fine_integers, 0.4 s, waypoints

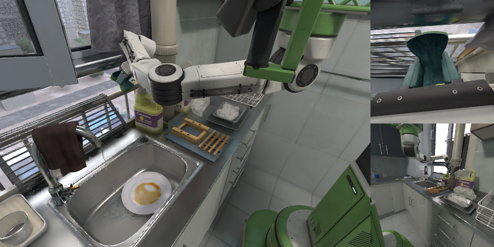R 1011 -101 424, 64 -7 -77, -11 -99 0, 36. Base. Camera 463 623 780, 24 -79 -57, -94 -32 6
101132,-10085,42434,29097,-1669,10601,3586,0,0,0

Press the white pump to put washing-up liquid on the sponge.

99820,-11952,42272,29098,-1668,10597,3356,8,8,0
